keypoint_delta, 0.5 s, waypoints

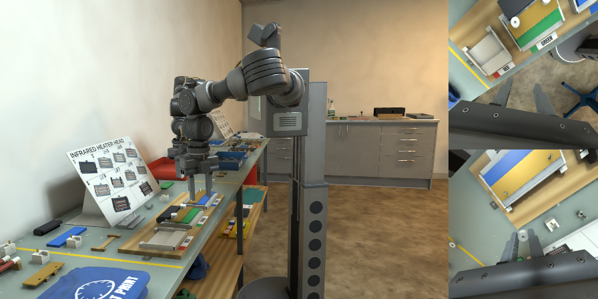R -196 352 1320, -1 100 0, -58 0 -82, 21. L -81 314 924, 0 100 0, 87 0 49, 44. Base. Camera 461, 0 18 98, 100 2 0

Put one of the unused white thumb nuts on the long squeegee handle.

R500500499495501492505501507 L500500500 B500500541
